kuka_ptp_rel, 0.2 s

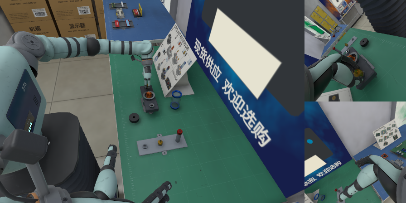R joints -3 92 54 129 -109 91 -89, 363 -304 528, 44 75 -48, 71 -63 -33, 81, tips 13 -10 103, 18 89 104, 3 90 105. L joints 47 51 -37 53 133 -101 -63, 508 354 86, -1 1 -100, 3 100 1, 21, tips 13 -23 104, 20 -57 105, 5 -56 105. Torso joints 313. Base. Camera 352 -412 801, 17 65 -74, 98 -22 3

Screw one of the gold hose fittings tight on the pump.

R: PTP_REL {A1 -0.04, A2 0.03, A3 -0.21, A4 -0.16, A5 0.03, A6 -0.20, A7 -0.07}
L: PTP_REL {A1 -8.20, A2 5.76, A3 2.01, A4 14.80, A5 -10.44, A6 21.49, A7 16.50}
L: GRIP(29.2)
L: SET_thumb({thumb_x -0.1, thumb_y 4.1, thumb_z 0.1})
L: SET_index({index_x 0.0, index_y -1.4, index_z 0.0})
L: SET_middle({middle_x 0.0, middle_y -4.1, middle_z 0.1})
